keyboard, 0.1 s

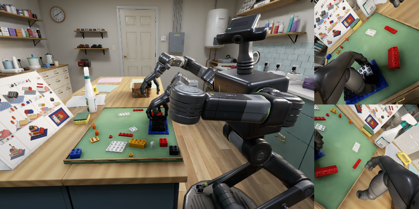R -37 277 935, 4 100 1, -98 4 -21, 70, tips 15 4 124, 24 89 125, 6 90 125, -10 40 66, -21 39 60. L 7 351 742, 0 100 1, 100 0 -1, 57, tips 16 -10 125, 24 -82 125, 7 -82 125, -10 -43 56, -22 -42 51. Base. Camera 392, 0 35 94, 100 -1 0

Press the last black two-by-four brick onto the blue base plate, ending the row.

R> x1 L> a1 w1 x15
